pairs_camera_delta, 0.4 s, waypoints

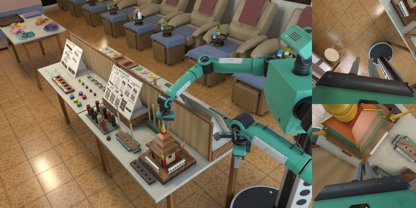R 65 150 1781, 6 82 57, -99 -3 15, 8. L 340 245 1168, 6 82 57, 26 -57 78, 26. Base. Camera 2166, -7 -82 -57

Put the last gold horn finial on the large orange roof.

R: position x=+0 y=+5 z=+3 rotation rx=-1.5 ry=+0.0 rz=-0.2 grip=-8 | L: position x=+1 y=-1 z=+1 rotation rx=-0.1 ry=-0.1 rz=-0.3 | base forward=+0 left=+0 turn_left=+0.0
